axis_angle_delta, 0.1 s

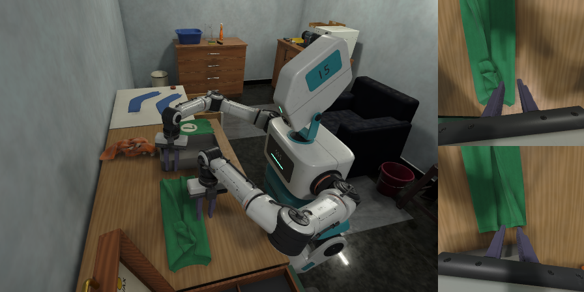R 546 -204 878, 9 0 -100, 95 -29 8, 28. L 458 93 885, 9 0 -100, -99 -9 -9, 32. Base. Camera 567 648 1592, -22 -78 -58, -97 25 2

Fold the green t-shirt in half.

right position: 0.4 0.0 -0.1; rotation: -0.10 0.06 0.99 4.7
left position: 0.0 -0.9 0.0; rotation: -0.45 -0.13 0.89 3.2
